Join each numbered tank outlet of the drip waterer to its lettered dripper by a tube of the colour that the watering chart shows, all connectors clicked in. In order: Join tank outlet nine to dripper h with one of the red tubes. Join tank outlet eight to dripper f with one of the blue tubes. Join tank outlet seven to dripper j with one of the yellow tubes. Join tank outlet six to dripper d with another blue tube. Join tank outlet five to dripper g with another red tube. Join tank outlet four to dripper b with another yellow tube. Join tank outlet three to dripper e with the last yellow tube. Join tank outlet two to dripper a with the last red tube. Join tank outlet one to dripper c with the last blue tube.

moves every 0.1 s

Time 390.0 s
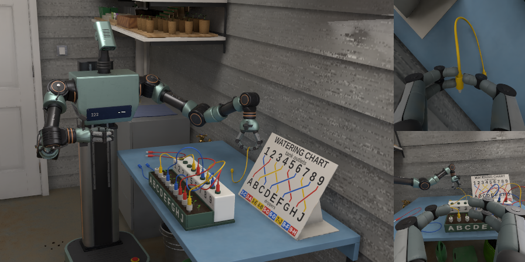C517 R420649706593500538538500407029t500477630i512522630m488522630e341682752 L564684773502597477406510534006t500513629i512491630m488489630e508660834

L500434484484502497500
L498434485484502498500
L497434487484503498500
L495433488484503497500
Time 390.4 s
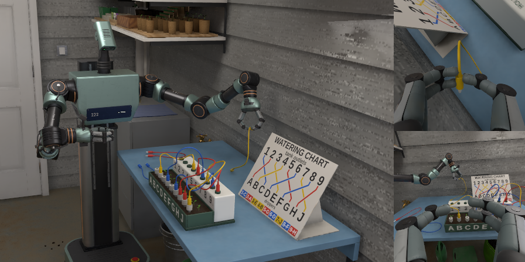C517 R420649706593500538538500407029t500477630i512522630m488522630e341682752 L564657765504590456408520534006t500513629i512491630m488489630e511649832

L493434489485503497500
L490434490485503497500
L487433490485503498500
L484435490485503498500
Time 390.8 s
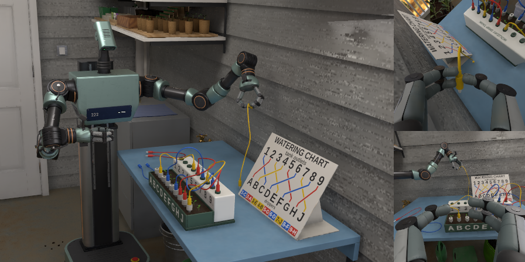C517 R420649706593500538538500407029t500477630i512522630m488522630e341682752 L561629760505578438410531532006t500513629i512491630m488489630e511639830

L482437489486504498500
L479437489486504498500
L476438489486504499500
L473439488486504499500
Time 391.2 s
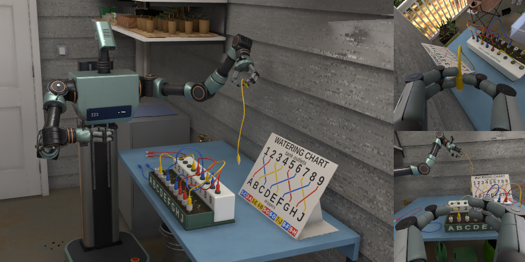C517 R420649706593500538538500407029t500477630i512522630m488522630e341682752 L553604755502565424413538530006t500513629i512491630m488489630e510628827

L470441488487503499500
L467443487488504499500
L465444486489504500500
L463447485490504500500
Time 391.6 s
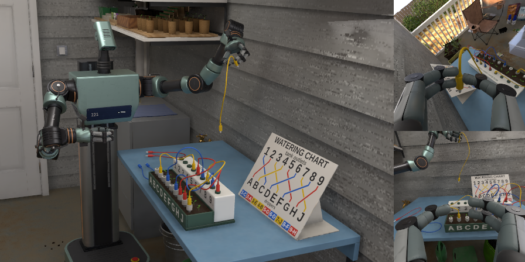C517 R420649706593500538538500407029t500477630i512522630m488522630e341682752 L540580750498551414414544528006t500513629i512491630m488489630e505617823

L459449484491504501500
L456451484492504501500
L452454484493505502500
L448458484494506502500
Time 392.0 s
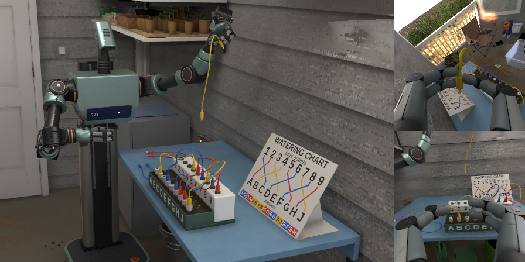C517 R420649706593500538538500407029t500477630i512522630m488522630e341682752 L522560743492541409415545528006t500513629i512491630m488489630e497606818

L445465484496507503500
L442471483498509504500
L440482482502510505500
L439491481505511506500
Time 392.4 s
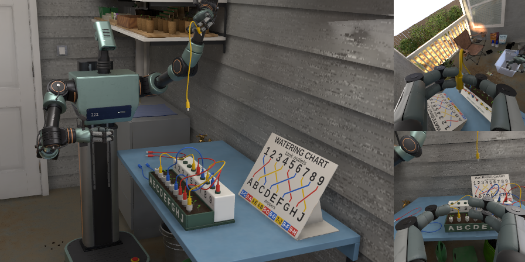C517 R420649706593500538538500407029t500477630i512522630m488522630e341682752 L499548736479539410417541537006t500513629i512491630m488489630e486596814

L440504480508511507500
L441514479511512508500
L443525480514513509500
L446529484516513509500
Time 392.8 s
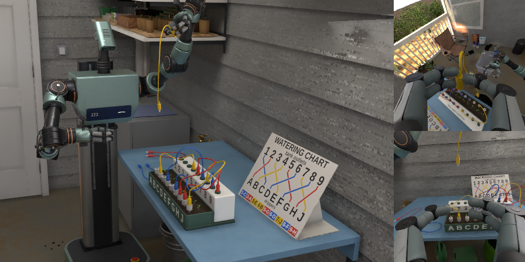C517 R420649706593500538538500407029t500477630i512522630m488522630e341682752 L474553727460548422421525556006t500513629i512491630m488489630e476592809

L448531488516512508500
L452528491515510507500
L461524495513508505500
L472517499509506503500
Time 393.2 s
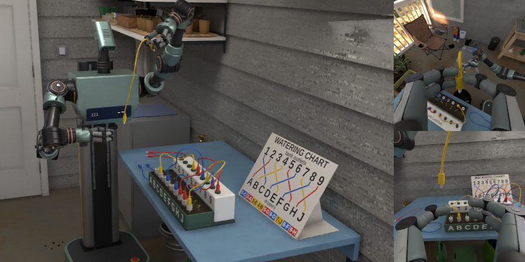C517 R420649706593500538538500407029t500477630i512522630m488522630e341682752 L454566723445559441429504570006t500513629i512491630m488489630e467592806

L486509502504503502500
hold
hold
L500499503500500500500
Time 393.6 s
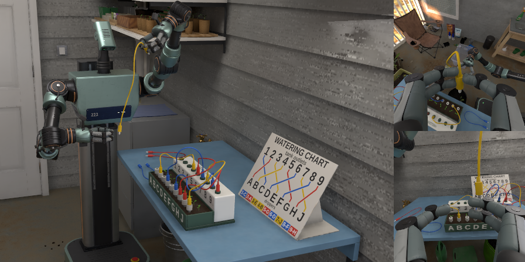C517 R420649706593500538538500407029t500477630i512522630m488522630e341682752 L450568723442560445431500572006t500513629i512491630m488489630e466593804

hold
L499499502
hold
hold
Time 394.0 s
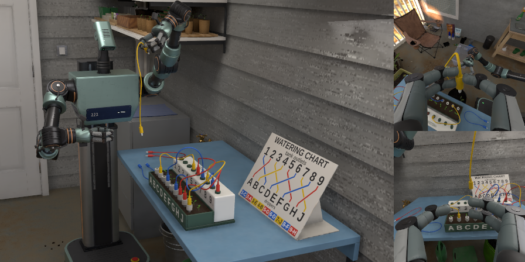C517 R420649706593500538538500407029t500477630i512522630m488522630e341682752 L450568723442560445431500572006t500513629i512491630m488489630e466592805

hold
hold
L500500503
L500500504
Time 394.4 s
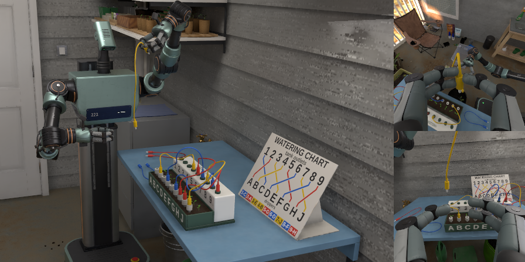C517 R420649706593500538538500407029t500477630i512522630m488522630e341682752 L450568723442560445431500572006t500513629i512491630m488489630e466593804

hold
L500500503
hold
hold
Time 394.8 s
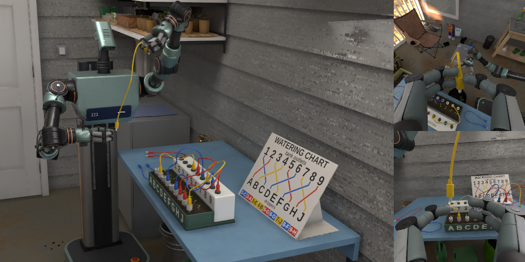C517 R420649706593500538538500407029t500477630i512522630m488522630e341682752 L450568723443560445431500572006t500513629i512491630m488489630e466594804

hold
hold
hold
hold
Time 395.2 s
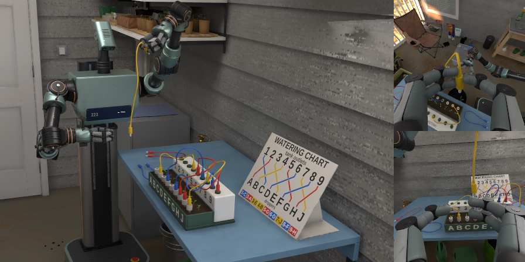C517 R420649706593500538538500407029t500477630i512522630m488522630e341682752 L450568723442560445431500572006t500513629i512491630m488489630e466594804

hold
hold
hold
hold
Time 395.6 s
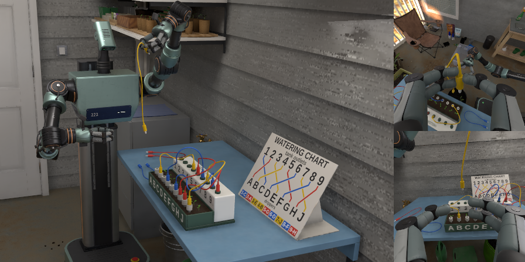C517 R420649706593500538538500407029t500477630i512522630m488522630e341682752 L450568723442560445431500572006t500513629i512491630m488489630e466594804

hold
hold
hold
hold
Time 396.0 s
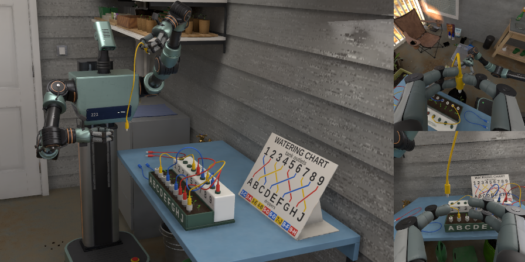C517 R420649706593500538538500407029t500477630i512522630m488522630e341682752 L450568723442560445431500572006t500513629i512491630m488489630e466594804

hold
hold
hold
hold
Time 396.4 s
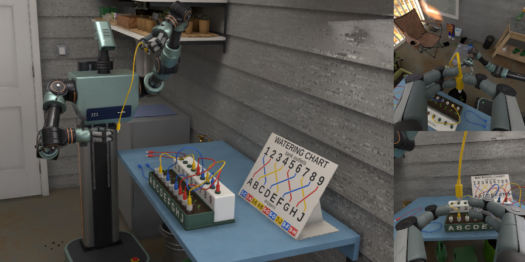C517 R420649706593500538538500407029t500477630i512522630m488522630e341682752 L450568723442560445431500572006t500513629i512491630m488489630e466594804

hold
hold
hold
hold
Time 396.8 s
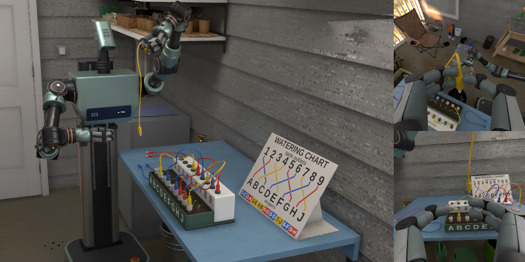C517 R420649706593500538538500407029t500477630i512522630m488522630e341682752 L450568723442560445431500572006t500513629i512491630m488489630e466594804

hold
hold
hold
hold
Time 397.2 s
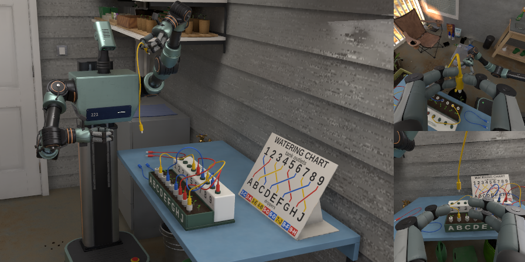C517 R420649706593500538538500407029t500477630i512522630m488522630e341682752 L450568723442560445431500572006t500513629i512491630m488489630e466594804

hold
hold
hold
hold
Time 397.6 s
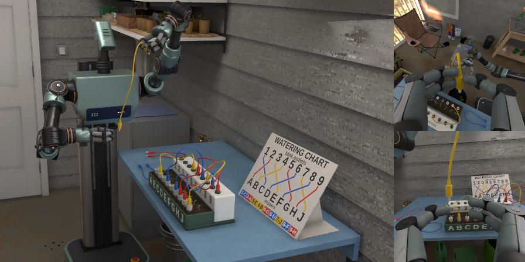C517 R420649706593500538538500407029t500477630i512522630m488522630e341682752 L450568723442560445431500572006t500513629i512491630m488489630e466594804

hold
hold
hold
hold
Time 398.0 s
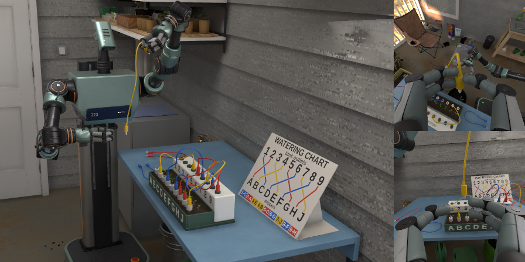C517 R420649706593500538538500407029t500477630i512522630m488522630e341682752 L450568723442560445431500572006t500513629i512491630m488489630e466594804

hold
hold
hold
hold
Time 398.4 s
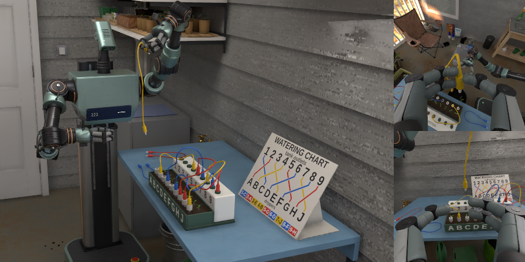C517 R420649706593500538538500407029t500477630i512522630m488522630e341682752 L450568723442560445431500572006t500513629i512491630m488489630e466594804

hold
hold
hold
hold
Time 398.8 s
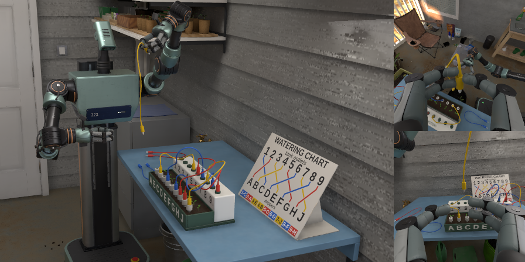C517 R420649706593500538538500407029t500477630i512522630m488522630e341682752 L450568723442560445431500572006t500513629i512491630m488489630e466594804

hold
hold
hold
hold
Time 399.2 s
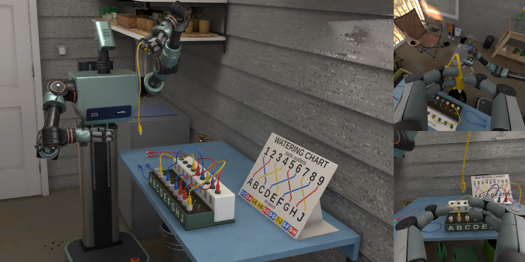C517 R420649706593500538538500407029t500477630i512522630m488522630e341682752 L450568723442560445431500572006t500513629i512491630m488489630e466594804

hold
hold
hold
hold
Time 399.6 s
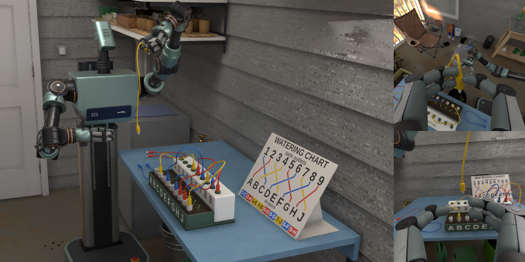C517 R420649706593500538538500407029t500477630i512522630m488522630e341682752 L450568723442560445431500572006t500513629i512491630m488489630e466594804

hold
hold
hold
hold
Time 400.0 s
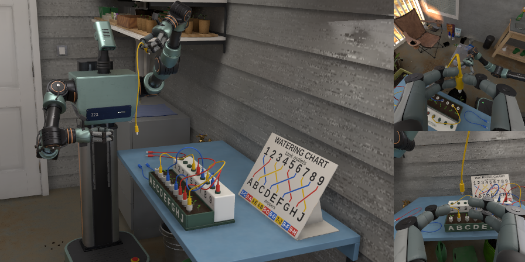C517 R420649706593500538538500407029t500477630i512522630m488522630e341682752 L450568723442560445431500572006t500513629i512491630m488489630e466594804

hold
hold
hold
hold
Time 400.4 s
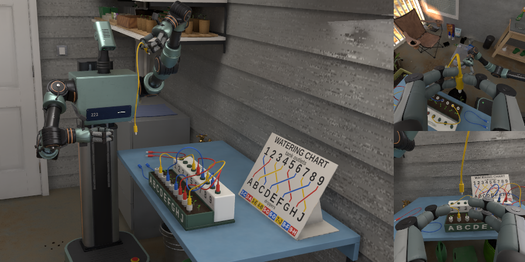C517 R420649706593500538538500407029t500477630i512522630m488522630e341682752 L450568723442560445431500572006t500513629i512491630m488489630e466594804

hold
hold
hold
hold
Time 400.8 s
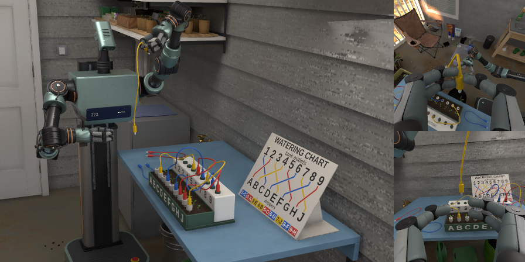C517 R420649706593500538538500407029t500477630i512522630m488522630e341682752 L450568723442560445431500572006t500513629i512491630m488489630e466594804

hold
hold
hold
hold
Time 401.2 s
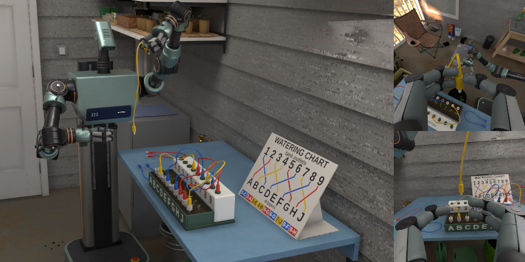C517 R420649706593500538538500407029t500477630i512522630m488522630e341682752 L450568723442560445431500572006t500513629i512491630m488489630e466594804

hold
hold
hold
hold
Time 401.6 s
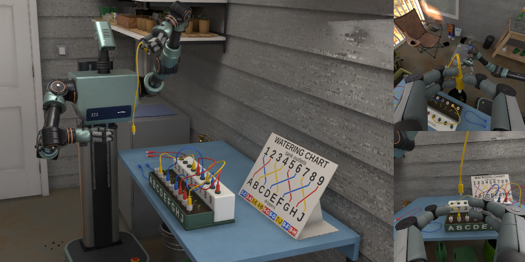C517 R420649706593500538538500407029t500477630i512522630m488522630e341682752 L450568723442560445431500572006t500513629i512491630m488489630e466594804

hold
hold
hold
R506497504499501499500
R512495506498501497500
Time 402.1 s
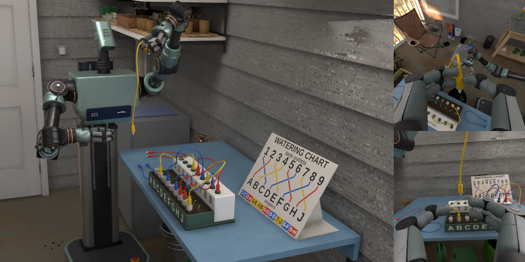C517 R421648707593500537537499407029t500477630i512522630m488522630e341682752 L450568723442560445431500572006t500513629i512491630m488489630e466594804

R520494509497501496500
R526492511496502495500
R530492512496502495500
R532493513497502496500
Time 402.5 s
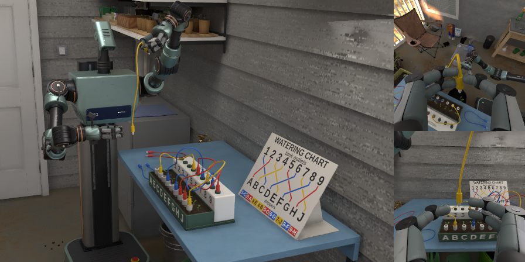C517 R431646710593496535535492407029t500477630i512522630m488522630e348684755 L450568723443560445431500572006t500513629i512491630m488489630e466594804

R527495512
R520497509
R514498507
R510498505
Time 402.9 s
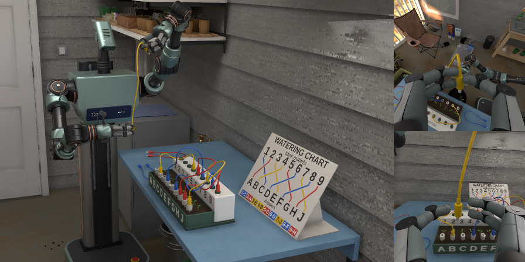C517 R440645713594495535534491406029t500477630i512522630m488522630e356684757 L450568723442560445431500572006t500513629i512491630m488489630e466594804

hold
R501499502
hold
hold
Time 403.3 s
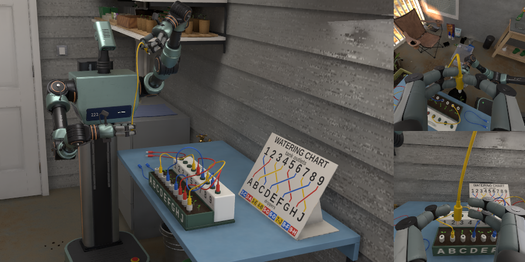C517 R442645714594495534534491406029t500477630i512522630m488522630e357684758 L450568723442560445431500572006t500513629i512491630m488489630e466594804

hold
R500499502
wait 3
R498499502499500501500t500506500i500495500m500495500
R497498502499500502500
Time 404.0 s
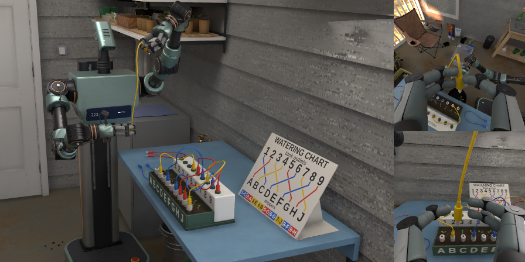C517 R441645714594496534534491406023t500480630i512520630m488520630e357684758 L450568723442560445431500572006t500513629i512491630m488489630e466594804

R497498501499500502500t500505500i500495500m500495500
Rt500503500i500495500m500495500
Rt500502500i500495500m500495500
Rt500502499i500495500m500495500
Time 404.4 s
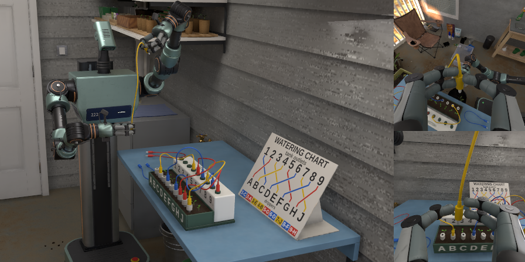C517 R441645714594497535534491406013t500484630i512514630m488514630e356684757 L450568723442560445431500572006t500513629i512491630m488489630e466594804

Rt500503499i500495500m500495500
Rt500504500i500495500m500495500
Rt500499500i500495500m500499500
Rt500503499i500498499m500497499
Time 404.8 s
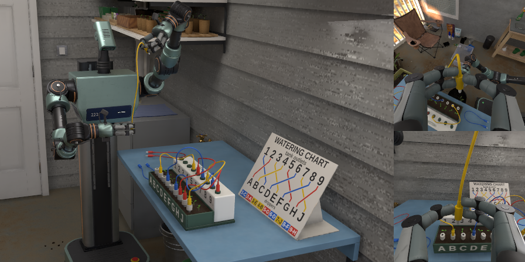C517 R441645714594497535534491406010t500484630i512510631m488512631e356684757 L450568723442560445431500572006t500513629i512491630m488489630e466594804

Rt500509495i500493496m500492496
Rt500514492i500490494m500489494
Rt500514491i500489493m500488493
hold
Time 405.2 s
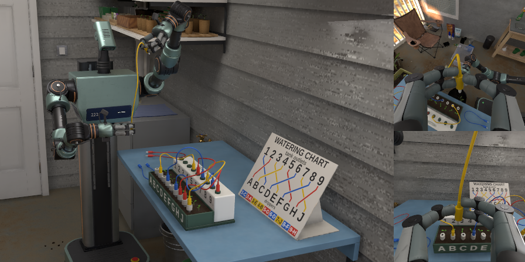C517 R441645714594497535534491406006t500487629i512509630m488511630e356684757 L450568723442560445431500572006t500513629i512491630m488489630e466594804

Ri500489494
Rt500513492
hold
hold
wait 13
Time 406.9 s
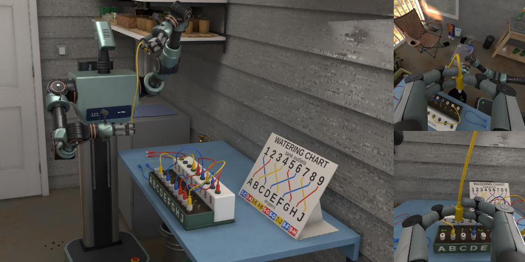C517 R441645714594497535534491406006t500487629i512509630m488511630e356684757 L450568723442560445431500572006t500513629i512491630m488489630e466594804

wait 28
Lt500487492
Lt500491494i500507495m500508495
Lt500500498i500497498m500499498
Lt500508501i500489500m500491500
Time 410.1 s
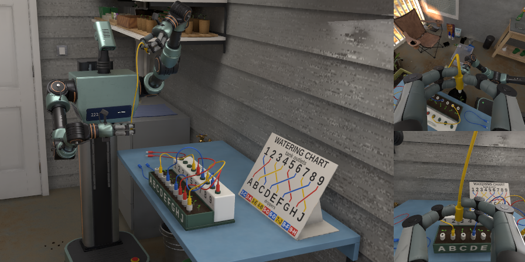C517 R441645714594497535534491406006t500487628i512509630m488511630e356684757 L450568723442560445431500572009t500514628i512489629m488487630e466594804

Lt500510503i500488501m500489501
Lt500509502i500490501m500490501
Lt500504500m500496500
Li500498500m500499500
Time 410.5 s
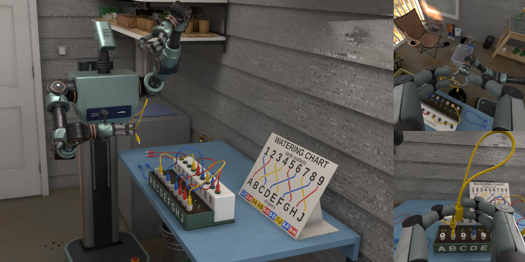C517 R441645714594497535534491406006t500487628i512509630m488511630e356684757 L450568723442560445431500572028t500523630i512478630m488478630e466594804

hold
hold
hold
hold
